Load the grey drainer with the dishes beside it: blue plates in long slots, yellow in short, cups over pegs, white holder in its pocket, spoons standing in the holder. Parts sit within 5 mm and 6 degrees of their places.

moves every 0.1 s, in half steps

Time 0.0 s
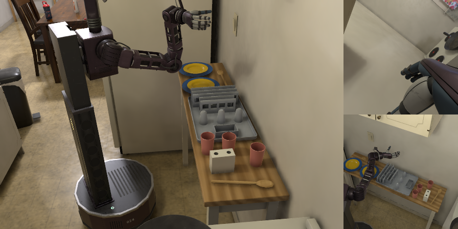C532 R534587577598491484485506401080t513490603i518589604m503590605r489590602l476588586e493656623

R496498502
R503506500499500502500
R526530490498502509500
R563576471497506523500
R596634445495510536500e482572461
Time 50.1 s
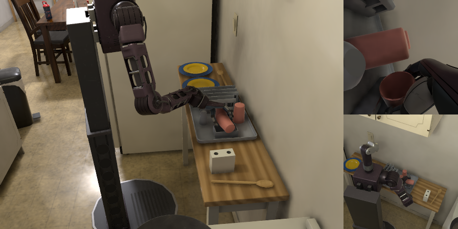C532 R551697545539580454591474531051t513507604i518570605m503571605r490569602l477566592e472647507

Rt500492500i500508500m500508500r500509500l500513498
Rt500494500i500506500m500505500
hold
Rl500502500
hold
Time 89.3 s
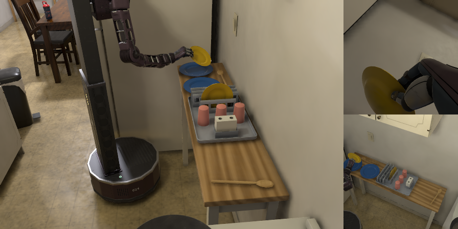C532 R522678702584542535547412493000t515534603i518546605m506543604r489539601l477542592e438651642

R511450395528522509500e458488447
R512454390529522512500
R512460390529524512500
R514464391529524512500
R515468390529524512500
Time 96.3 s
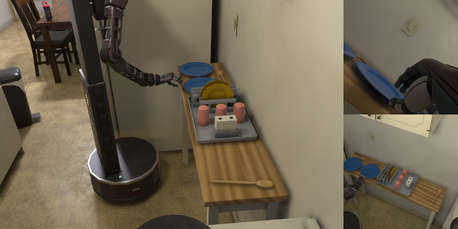C532 R501703653572568509568427508018t513524604i518555605m503554605r490555602l476556592e418642619

R502500501500500500500
hold
hold
R512508504
R522516507
R529522508
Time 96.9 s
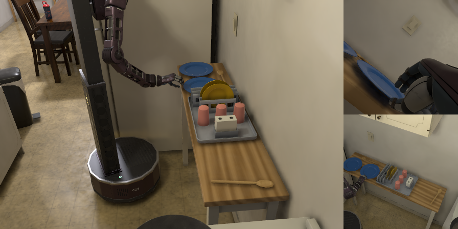C532 R504705654573568509568427508018t513524604i518555605m503554605r490555602l476556592e421643620

R529522508
R531516506
R529510505
R525506504
R522504504
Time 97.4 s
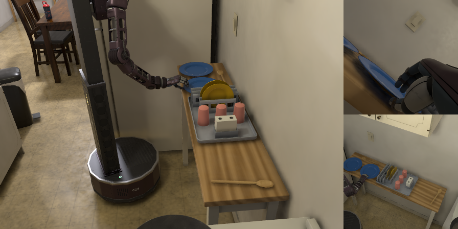C532 R510708655572568509568427508018t513524604i518555605m503554605r490555602l476556592e427645624

R522502504
R522502504
R520500503
R518500504
R510500503
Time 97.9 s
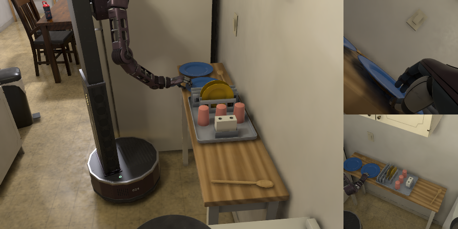C532 R516709655572568509568427508018t513525604i518555605m503554605r490555602l476556592e431646625

hold
hold
Rt500498500i500496500m500495500r500495500l500494500
Rt500499500
R502500504i500496500m500495500r500495500l501494500
Ri500496500m500495500r500495500l501494500
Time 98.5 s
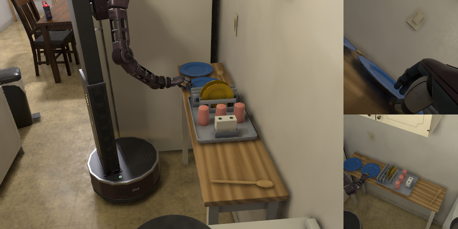C532 R516709655572568509568427508014t513524604i518551605m503550605r490550602l477551592e432646625

Ri500496500m500495500r500495500l500494500
Ri500495500m500495500r500495500l500495500
Ri500495500m500495500r500495500
Ri500495500
Rt500501500i500498500m500499499r500496500l500497500
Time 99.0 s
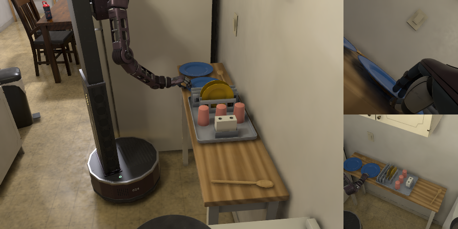C532 R516708656573568509568427508008t512524604i518545605m503544606r489543602l477544592e432646625

Rt501513497i499495498m500497498
R500500500t503524491i499490494m501494496r501496498
Rt504530486i499486492m501491495r501494497
Ri499488494
Rt503527488i499488494m500489495l500499500
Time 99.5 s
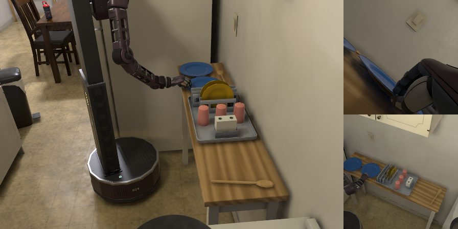C532 R516708656573568509567426509002t513529603i517542604m504544605r489542603l477542592e432646625

Ri500487494r502493497
Rm501488494
hold
hold
hold
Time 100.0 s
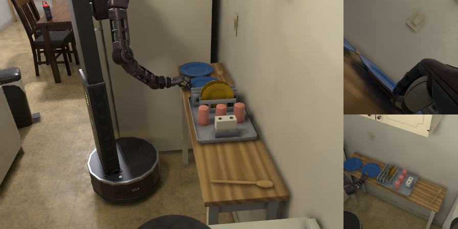C532 R516708655574567509567426509002t513528603i516542604m503544606r490542603l477541592e432646625

R499494502502500497500
R499482502503500487500
R499466502506500479500
R499452502508502476500
R497432500514506475500
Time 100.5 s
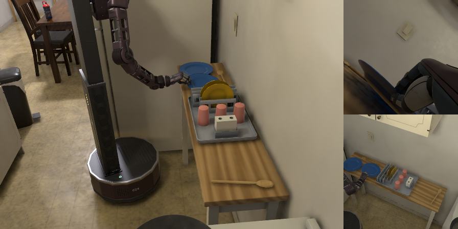C532 R516700655583555511555416505000t513531603i516543604m503541605r491539602l477541592e432646625

R496416502518510476500e467494487
R488408499524510478500t501523488i500485492m501492495r500497498
R481404492529510482500
R467406484535510487500t500521490i500483491
R454408477542510492500
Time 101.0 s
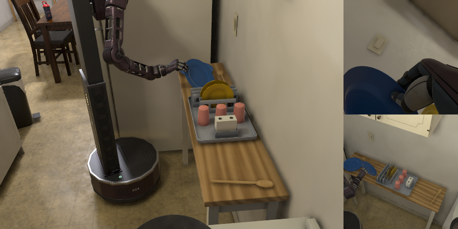C532 R511677653591540515542412479000t515533602i517544605m507541605r490539601l477541592e422642619

R445410473545510494500
R445412470545510494500e433462468
R452416468543512493500e439464478
R460418464541516489500t498520490i499482490m498491494e447470487
R471422459538520484500
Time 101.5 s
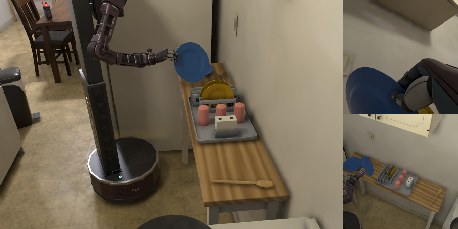C532 R500657645593531518536423447000t515533602i517544605m505541604r490538601l477541592e406633611

R482432455535524481500
R492438451530530481500t498520491m502493496r500499499
R499444449528532481500e475516536
R507444445528532487500e473520545
R515442441532528495500
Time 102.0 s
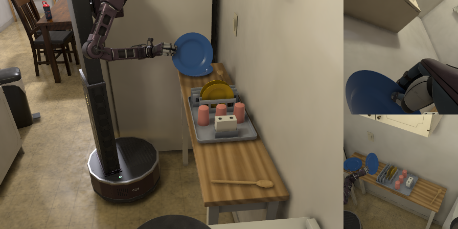C532 R499639630599514499507441420000t515532602i518544605m506541604r490539601l477541592e398633616

R521442440535522507500i498483491m498491495
R527450445536512518500
R539458450536504525500e532486459
R551470454532500530500e550488453
R572490457526496535500e574490451
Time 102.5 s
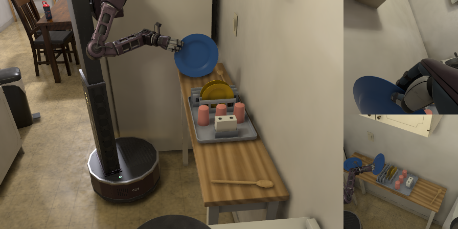C532 R508630616594534498510468406000t514532603i518543605m507541604r490538600l477541592e403632612

R590508459520494536500e594484444
R602522460514492534500t498522489r500500501e607474441
R601530465509492530500e601468449
R579528473506494522500e578472465
R556518480502496517500m498491494r501498499
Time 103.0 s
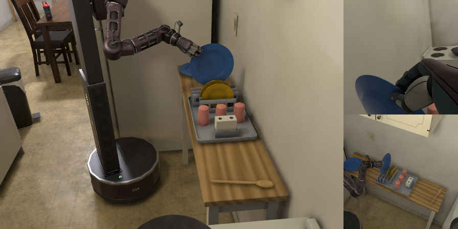C532 R530637607583556508522482404000t514531603i518543605m506541604r490539602l477541592e426626600

R530510491
R514504498501498506500
Rm501494497
hold
hold
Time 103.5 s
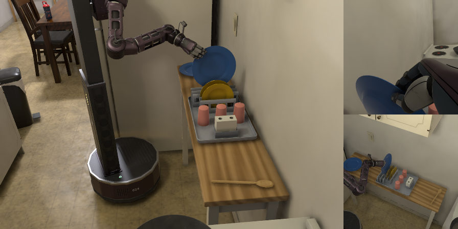C532 R533638606580559509524483404000t513531603i518543605m505541604r490539601l477541592e430624598

R510504503503502502500m499492495
R522510504508502506500
R526520505509502512500
R522528504505502516500
R519536502501500518500e534490496
